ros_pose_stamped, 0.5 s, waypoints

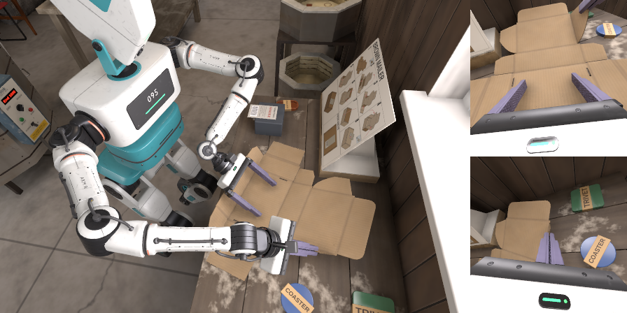R 728 -158 855, 56 44 -70, 14 -88 -45, 2. L 532 -21 780, 80 0 -59, 0 -100 0, 120. Base. Camera 716 -472 1634, -33 52 -79, 89 45 -7
right_pose: {position: {x: 0.7278, y: -0.1579, z: 0.8554}, orientation: {x: -0.923, y: 0.005, z: -0.300, w: 0.241}}
right_gripper: {position: 0.0017}
left_pose: {position: {x: 0.5315, y: -0.0208, z: 0.7796}, orientation: {x: 0.893, y: -0.002, z: 0.450, w: 0.001}}
left_gripper: {position: 0.1197}
base: {forward: 0.0000, left: 0.0000, turn_left: 0.000}

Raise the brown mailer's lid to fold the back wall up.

right_pose: {position: {x: 0.7272, y: -0.1238, z: 0.8582}, orientation: {x: -0.947, y: 0.002, z: -0.304, w: -0.108}}
right_gripper: {position: 0.0000}
left_pose: {position: {x: 0.5294, y: -0.0198, z: 0.7678}, orientation: {x: 0.899, y: -0.001, z: 0.438, w: 0.001}}
base: {forward: -0.0001, left: 0.0001, turn_left: 0.000}
